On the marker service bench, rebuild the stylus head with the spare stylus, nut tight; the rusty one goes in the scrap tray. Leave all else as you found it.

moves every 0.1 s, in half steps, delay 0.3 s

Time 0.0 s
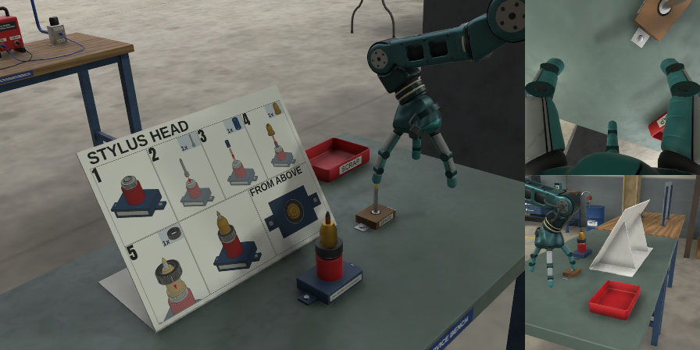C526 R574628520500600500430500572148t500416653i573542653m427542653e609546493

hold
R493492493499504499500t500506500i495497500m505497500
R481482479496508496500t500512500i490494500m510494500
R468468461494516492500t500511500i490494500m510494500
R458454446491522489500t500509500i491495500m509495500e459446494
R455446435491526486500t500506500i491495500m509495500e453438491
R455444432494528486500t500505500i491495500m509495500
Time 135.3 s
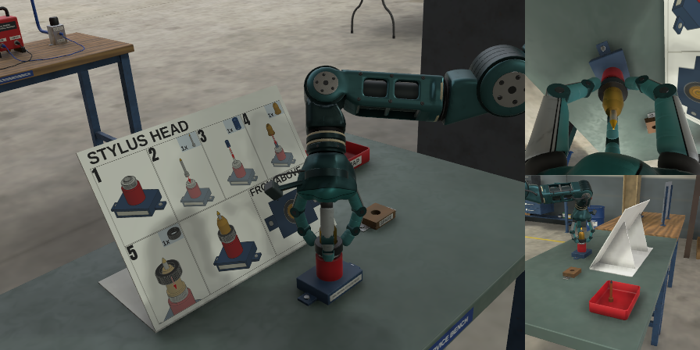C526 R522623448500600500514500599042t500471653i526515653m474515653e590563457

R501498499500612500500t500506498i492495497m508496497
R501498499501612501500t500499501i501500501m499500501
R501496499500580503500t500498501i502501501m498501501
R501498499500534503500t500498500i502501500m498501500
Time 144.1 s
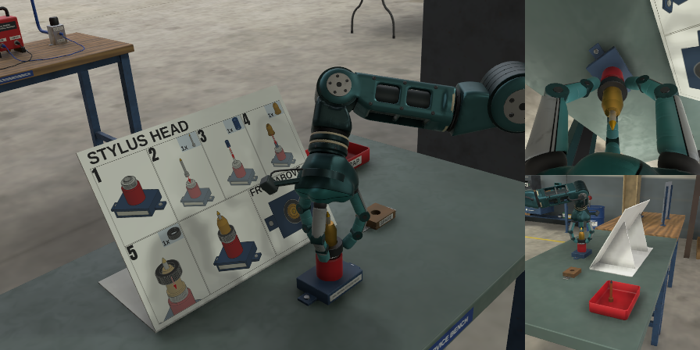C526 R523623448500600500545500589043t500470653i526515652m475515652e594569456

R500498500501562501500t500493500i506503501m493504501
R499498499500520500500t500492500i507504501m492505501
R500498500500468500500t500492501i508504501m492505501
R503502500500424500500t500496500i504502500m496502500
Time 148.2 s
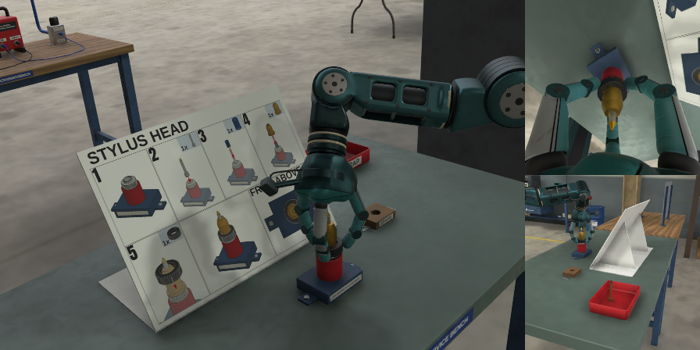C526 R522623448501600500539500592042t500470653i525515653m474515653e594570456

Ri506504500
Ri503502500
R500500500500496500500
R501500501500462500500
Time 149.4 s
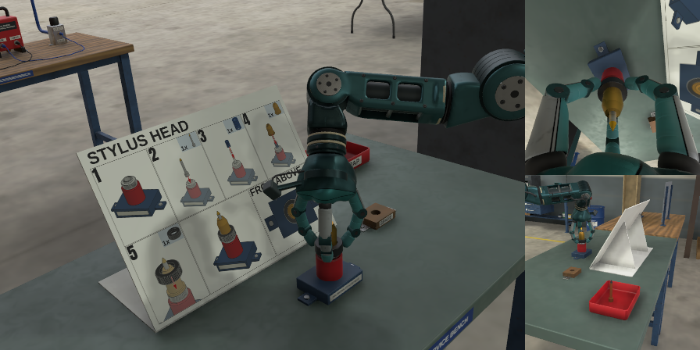C526 R522623448500600500513500599041t500472653i525515653m475515653e590564457

R500498500500542500500t500522490i473484484m527484484
R500498500501556501500t500524488i470483482m530482481
R500498500501558501500
R500498500500566500500t500524488i470483481
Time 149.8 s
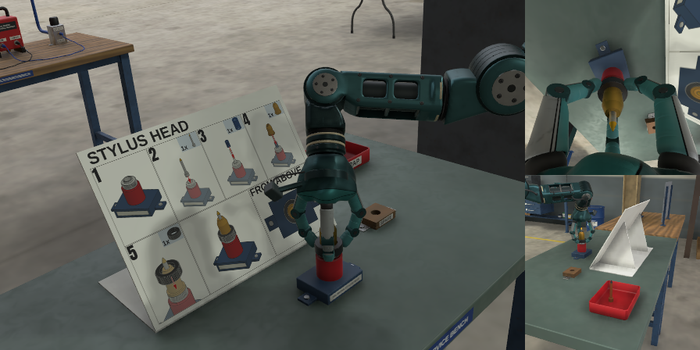C526 R522624448501600500518500598038t500473651i524514651m476514652e592566456

R500498500500576500500
R501496501500580500500
R501496501501576501500
R500496500501570501500
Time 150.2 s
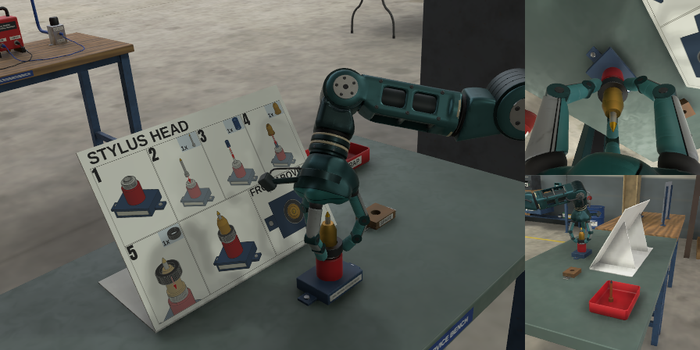C526 R522624448501600500561500579038t500473651i524514651m476514651e599576454

R500496500500560500500
R500498500499542501500
R503498500500520500500t500522489i469482481m532481480
R506498500
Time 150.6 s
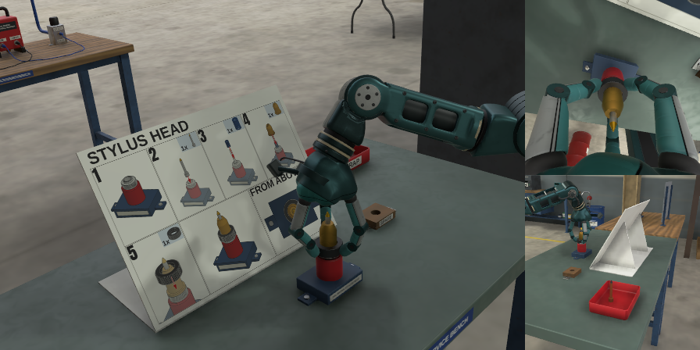C526 R522623448500600500591500542039t500473651i524514651m476514651e603580451

hold
Rt500520491i471484483m530483482
Rt500509496i486492494m514492494
Rt500501500i500500501m499500500
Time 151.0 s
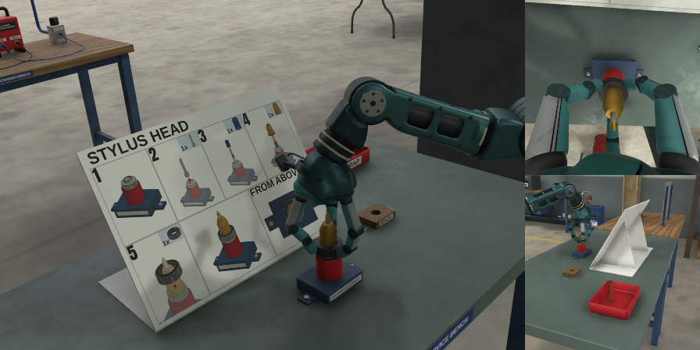C526 R522623448500600500597500526038t500475650i525514651m475514652e603581450

Rt500499500i501500500
Rt500499500i501501500m498501500
Rt500499499i502501499
Rt500498500i503502500m497502500
Rt500494500i505503500m496503500
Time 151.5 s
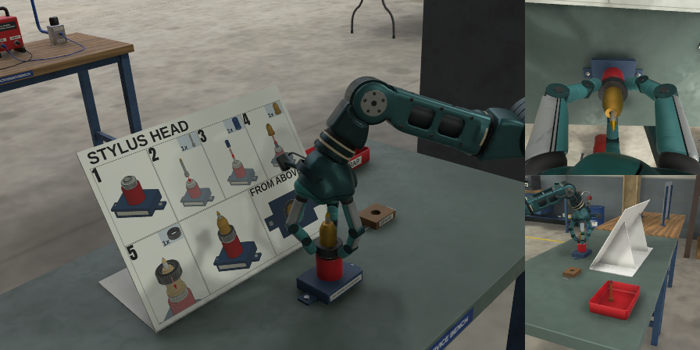C526 R522623448500600500597500525043t500472651i526515652m474515652e603581450

Rt500493501i504502501
hold
R500500500500498500500
R500500500500468500500m499501500
R500500500500424500500i501500500
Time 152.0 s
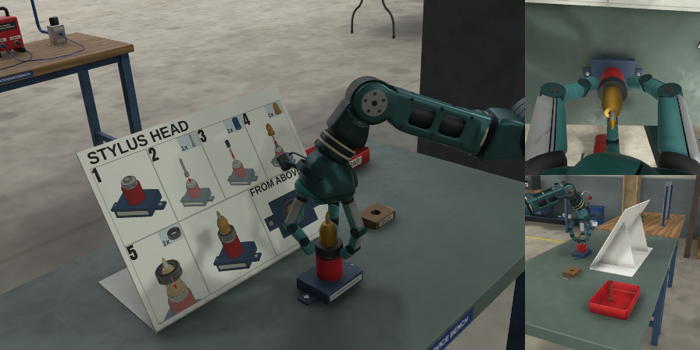C526 R522623448500600500597500525053t500466651i530517652m470517652e604581450

R500500500500398500500
R499500501500392500500i499499500
R499498501500392500500t500505501i494496500m505497501
R499498501497394500500t500511501i490494500m509495501
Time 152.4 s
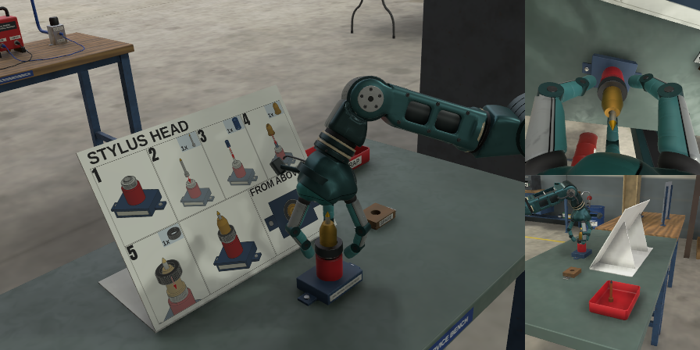C526 R522623448500600500582500558056t500463652i531518652m468518652e600577453

R499498499497422500500t500511500i490494500m510494500
R500498500497464500500t500504499i495497499m505497499
Rt500512494i484491492m516491492
Rt500521490i472484483m528484484
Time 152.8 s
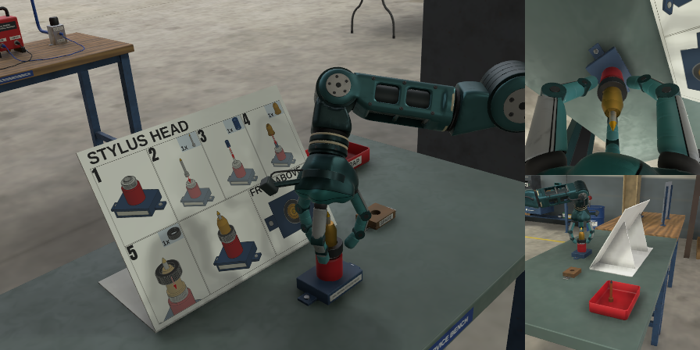C526 R522623448500600501525499597047t500468653i527516653m472516653e592567456

R500498500501516499500t500527487i466480478m533481479
R500498500501540499500t500526487
R501496501501556501500t500525488
R503496500501560501500m533481479
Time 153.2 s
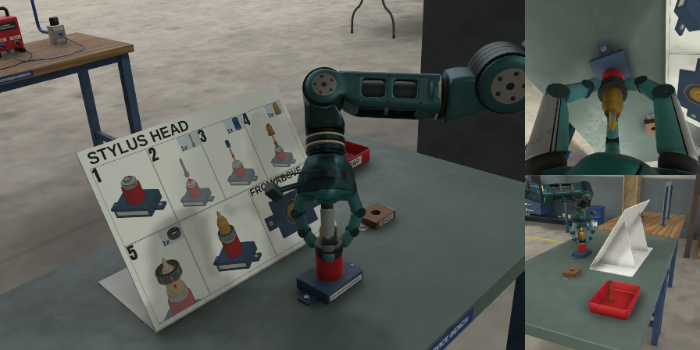C526 R522624448500600499509501600040t500472652i524514652m475514652e589562457

R501498501500566500500m532482480
R501498501500578500500
R503498500500582500500
R501498496499580501500i470483480
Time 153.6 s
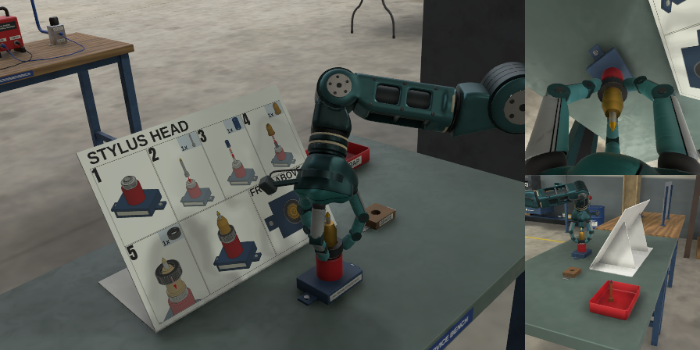C526 R522623448500600500542499591038t500473651i523514652m476514652e595571456

R500500494501572501500t500527487i471484482
R500500494501564501500
R500500497500546500500i470482480
Ri471483481
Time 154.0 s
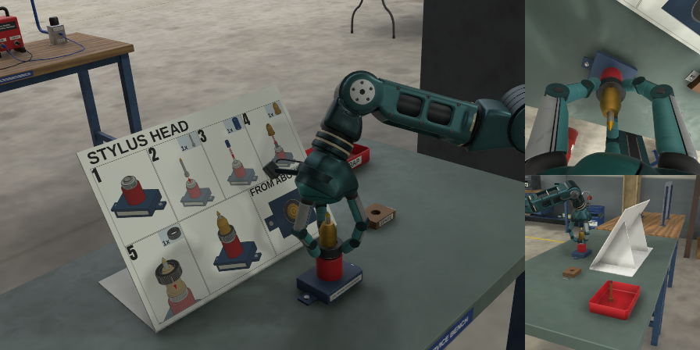C526 R522623448500600499587500549038t500471652i522513651m476514652e602580451

R496500493500508500500i473484482m532481480
R496500493
Rt500526488i475485484m530481481
Rt500513495i487492494m516490493
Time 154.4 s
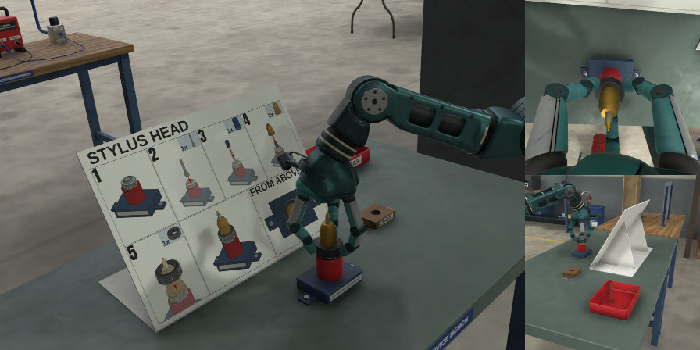C526 R523623449500600500596500526038t500470652i520512651m475514652e604581450

Rt500499500i499500500m500500501
R497500494500500500500i501500500m499500500
Rt500498500m499501500
Rt500497500i500500499m499501499
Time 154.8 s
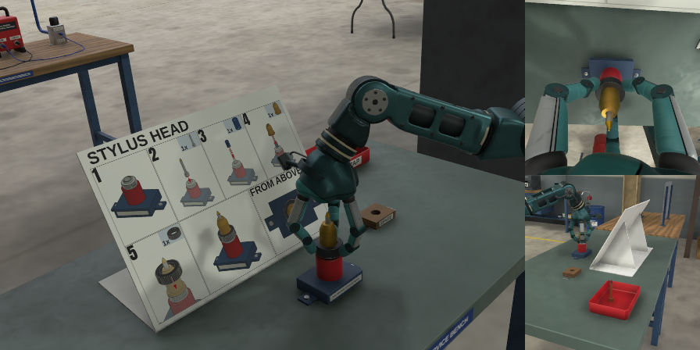C526 R523623448500600500597500525040t500470652i522513651m474515652e604581450

Rt500496500i500500499m498501499
R500490497t500491500i510506500m493504500
R499472499t500486500i517510500m488507500
R499448499501502501500t500482501i522513500m484509501
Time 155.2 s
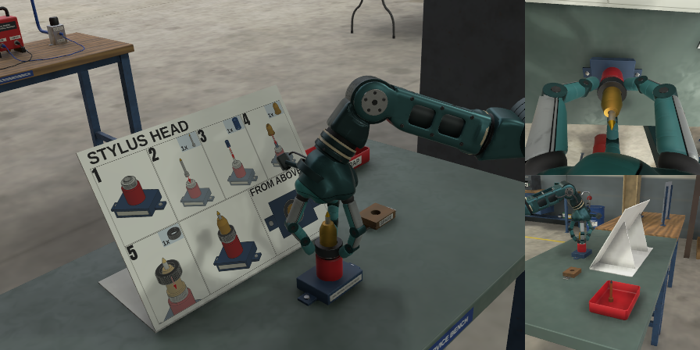C526 R522623448500600500597500525045t500468652i525514652m473516652e604581450

R499426501i515509500m487508500
R501414501500500503500t500493500i507504500m491505500
R504412501499500504500i501501501
R516416501500500506500
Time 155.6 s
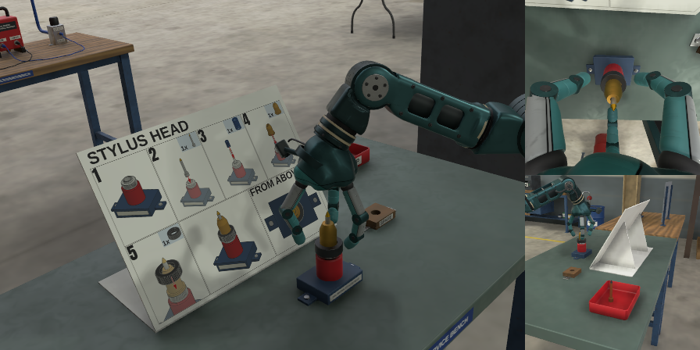C526 R522615448499600500597501525079t500451653i542524652m460523652e602580450

R530422501502500507500
R547430500500500508500
R562440499499500510500
R572452500499500510500
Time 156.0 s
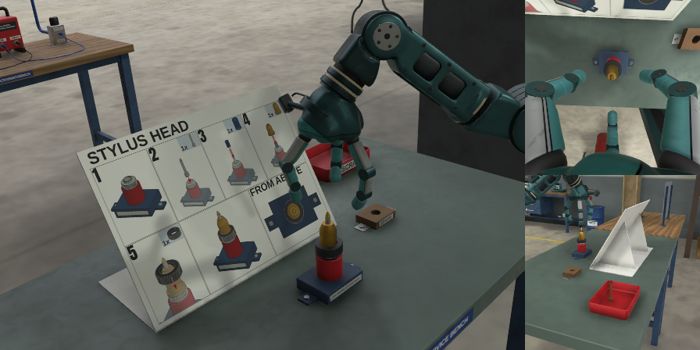C526 R524597448495600500597505525090t500447652i546527653m454527652e599576450

R579464501500500508500
R571474501500500506500
R555484500500500503500
R534492499501500501500
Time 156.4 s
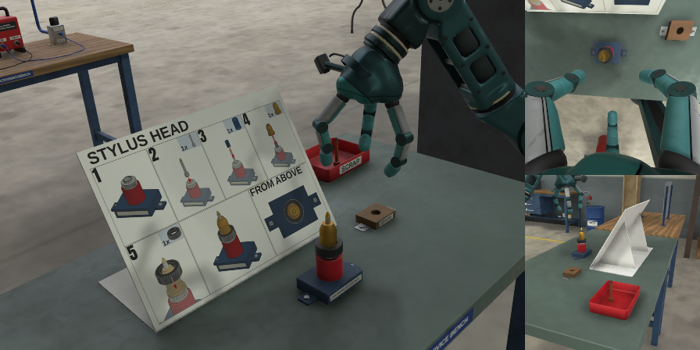C526 R540583448485599500596514524089t500447652i546527653m454527652e604582450

R514500500
hold
hold
hold
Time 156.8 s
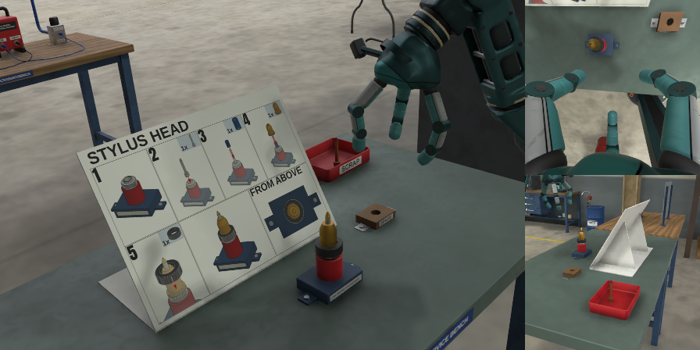C526 R548581448482598500595517524089t500447652i546527653m454527652e607584450

hold
hold
hold
hold
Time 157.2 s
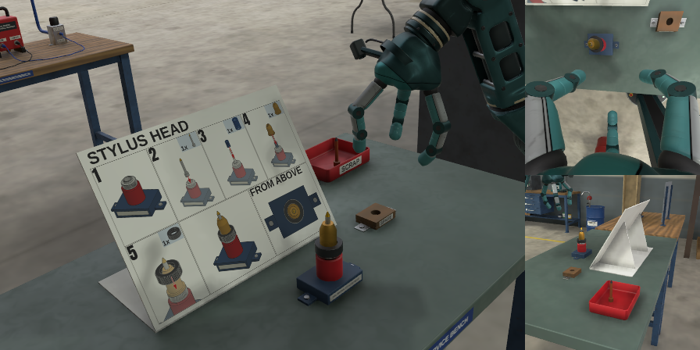C526 R548581448483599501596516525089t500447652i546527653m454527652e607584450

hold
hold
hold
hold
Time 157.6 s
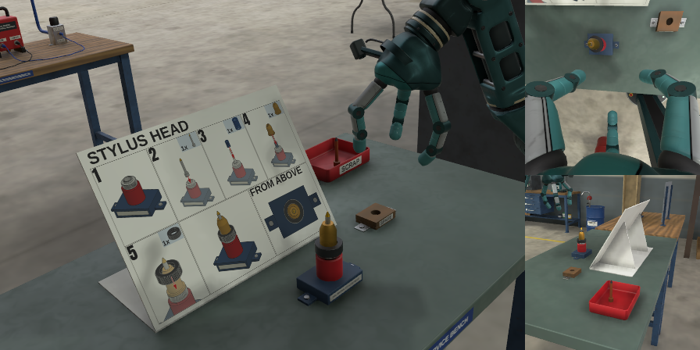C526 R548581448483599501596516525089t500447652i546527653m454527652e607584450

hold
hold
hold
hold
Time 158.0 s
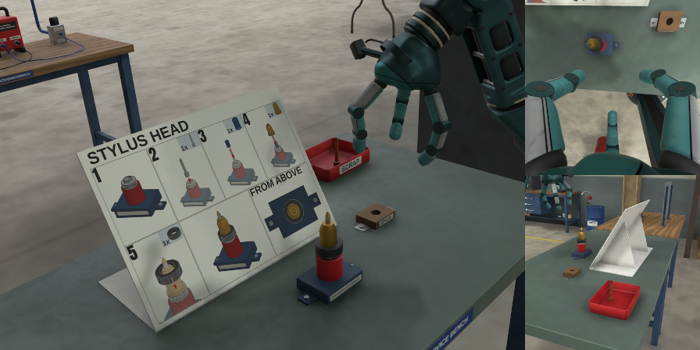C526 R548581448483599501596516525089t500447652i546527653m454527652e607584450

done
